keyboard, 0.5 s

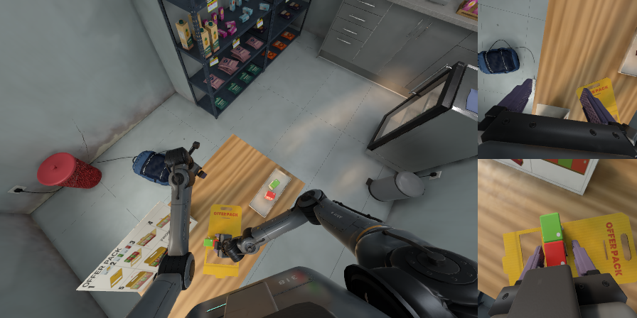R -111 927 -104, -47 88 3, 6 0 100, 57. L -209 743 234, 6 99 10, 80 1 -59, 94. Base. Head -17 69. Camera 1009, 0 93 36, 100 0 0

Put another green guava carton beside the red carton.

R> d44 r86 w22 i5 q1 l1
